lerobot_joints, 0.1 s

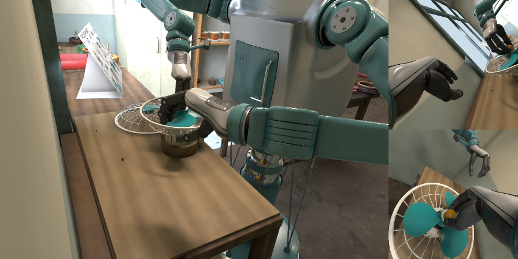R joints 110 30 -110 128 62 -43 47, 374 -2 161, 0 0 -100, 42 91 0, 22, tips 15 27 124, 21 65 125, 4 64 126. L joints 24 63 -21 109 -48 36 111, 490 213 205, 35 -60 -72, -36 62 -69, 28, tips 15 -25 125, 21 -68 125, 4 -69 125. Torso joints 277. Base. Camera 684 630 440, -44 -77 -46, -89 46 6
{"right_j1.pos": 110.4, "right_j2.pos": 30.1, "right_j3.pos": -110.5, "right_j4.pos": 128.2, "right_j5.pos": 62.0, "right_j6.pos": -43.2, "right_j7.pos": 46.5, "right_grip.pos": 23, "right_thumb_x.pos": 15.4, "right_thumb_y.pos": 27.1, "right_thumb_z.pos": 124.2, "right_index_x.pos": 21.1, "right_index_y.pos": 64.6, "right_index_z.pos": 125.3, "right_middle_x.pos": 4.2, "right_middle_y.pos": 64.5, "right_middle_z.pos": 125.9, "left_j1.pos": 24.1, "left_j2.pos": 63.4, "left_j3.pos": -21.5, "left_j4.pos": 109.3, "left_j5.pos": -47.6, "left_j6.pos": 35.7, "left_j7.pos": 110.8, "left_grip.pos": 29, "left_thumb_x.pos": 15.2, "left_thumb_y.pos": -25.2, "left_thumb_z.pos": 124.6, "left_index_x.pos": 21.1, "left_index_y.pos": -68.4, "left_index_z.pos": 125.1, "left_middle_x.pos": 4.1, "left_middle_y.pos": -68.5, "left_middle_z.pos": 125.0, "t1.pos": 277.1, "forward.pos": 0.0, "left.pos": 0.0, "turn_left.pos": 0.0}

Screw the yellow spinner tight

{"right_j1.pos": 105.7, "right_j2.pos": 26.1, "right_j3.pos": -105.5, "right_j4.pos": 132.9, "right_j5.pos": 49.1, "right_j6.pos": -65.1, "right_j7.pos": 78.6, "right_grip.pos": 8, "right_thumb_x.pos": 16.5, "right_thumb_y.pos": 40.9, "right_thumb_z.pos": 120.4, "right_index_x.pos": 20.5, "right_index_y.pos": 56.7, "right_index_z.pos": 123.2, "right_middle_x.pos": 3.9, "right_middle_y.pos": 57.6, "right_middle_z.pos": 123.7, "left_j1.pos": 24.2, "left_j2.pos": 63.4, "left_j3.pos": -21.5, "left_j4.pos": 109.3, "left_j5.pos": -47.7, "left_j6.pos": 35.7, "left_j7.pos": 110.9, "left_grip.pos": 30, "left_thumb_x.pos": 15.4, "left_thumb_y.pos": -25.4, "left_thumb_z.pos": 124.6, "left_index_x.pos": 21.1, "left_index_y.pos": -68.2, "left_index_z.pos": 125.1, "left_middle_x.pos": 4.2, "left_middle_y.pos": -68.3, "left_middle_z.pos": 125.0, "t1.pos": 277.2, "forward.pos": -0.2, "left.pos": -0.2, "turn_left.pos": 0.0}
